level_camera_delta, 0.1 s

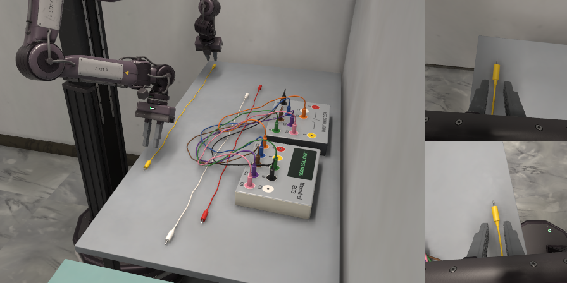R -191 687 1065, -17 86 -47, -94 1 35, 22. L -5 688 1777, 14 85 51, 97 -1 -25, 22. Base. Camera 751, 0 54 84, 100 0 0

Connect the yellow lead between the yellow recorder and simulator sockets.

R498503501501497501500 L498501504503502501500 B500500500
